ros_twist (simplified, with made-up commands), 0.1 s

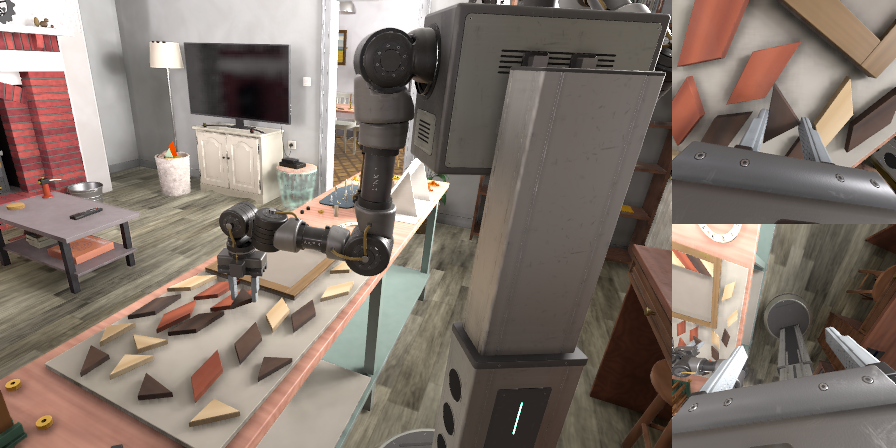R 315 -26 551, 0 0 -100, 0 -100 0, 110. L 178 552 65, 0 0 -100, -21 -98 0, 43. Base. Camera -700 415 621, 92 -9 -38, -9 -100 4

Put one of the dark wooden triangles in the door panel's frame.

right_twist: {linear: {x: 0.000, y: 0.000, z: 0.000}, angular: {x: 0.00, y: 0.00, z: 0.00}}
right_gripper: {position: 0.110}
left_twist: {linear: {x: 0.225, y: -0.018, z: -0.003}, angular: {x: 0.00, y: 0.01, z: 1.11}}
left_gripper: {position: 0.038}
cmd_vel: {linear: {x: 0.000, y: 0.000}, angular: {z: 0.00}}
